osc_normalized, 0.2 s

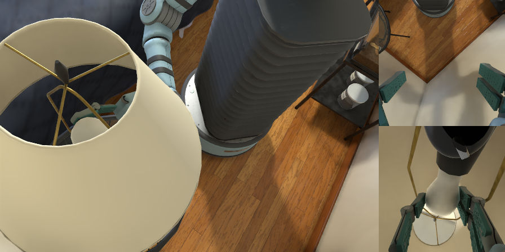R 413 -584 1061, 47 -64 61, 86 49 -14, 58. L 537 85 1084, 0 0 -100, 0 100 0, 120. Camera 603 -534 1534, -35 21 -91, 20 97 15

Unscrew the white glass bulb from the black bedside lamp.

[-0.006, -0.006, 0.000, 0.002, 0.001, 0.275, 0.10, 0.000, 0.000, 0.000, 0.000, 0.000, 0.000, -1.00]
